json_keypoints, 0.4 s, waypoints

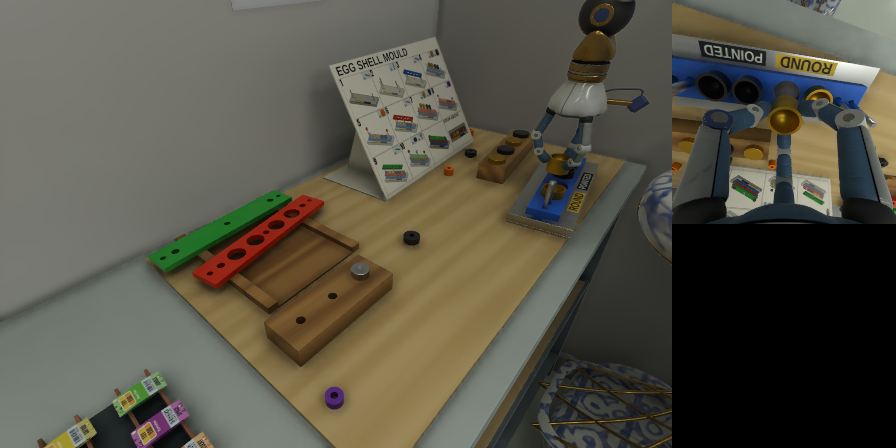R 378 27 102, 1 0 -100, 25 97 0, 35, tips 0 -25 147, 23 13 146, -22 13 147. Base. Camera 203 824 425, 60 -58 -55, -72 -70 -5
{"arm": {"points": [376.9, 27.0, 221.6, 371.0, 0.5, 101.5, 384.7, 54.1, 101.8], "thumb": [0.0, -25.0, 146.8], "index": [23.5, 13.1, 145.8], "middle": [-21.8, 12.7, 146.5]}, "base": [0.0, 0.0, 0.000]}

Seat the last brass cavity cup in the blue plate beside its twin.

{"arm": {"points": [369.1, 29.3, 222.4, 364.8, 9.2, 102.5, 373.8, 48.6, 102.4], "thumb": [0.0, -15.0, 143.0], "index": [13.2, 6.7, 141.2], "middle": [-10.5, 5.8, 141.2]}, "base": [0.0, 0.1, 0.000]}
